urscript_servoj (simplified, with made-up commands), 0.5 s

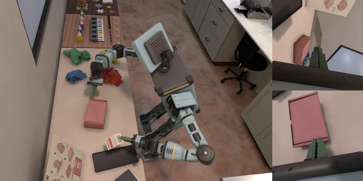R joints 105 35 -72 91 92 -68 -23, 586 -79 124, 15 56 -82, 96 -27 0, 4. L joints 111 101 -111 136 104 14 64, 449 331 150, 86 -49 -15, 18 2 98, 0. Torso joints 391. Base. Camera 673 952 1382, -25 -61 -75, -97 23 13
right: servoj([1.8272, 0.6143, -1.2555, 1.5902, 1.6127, -1.1795, -0.3963])
right: rq_move(246)
left: servoj([1.9357, 1.7703, -1.9379, 2.3681, 1.8216, 0.2438, 1.1162])
left: rq_move(255)
set_torso([0.391])
set_base([0.000, 0.000, 0.0000])

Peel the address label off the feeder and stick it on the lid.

right: servoj([1.8287, 0.6149, -1.2539, 1.5901, 1.6149, -1.1806, -0.3968])
right: rq_move(239)
left: servoj([1.9585, 1.3557, -1.9339, 2.3265, 2.2841, 0.3553, 0.6774])
set_torso([0.390])
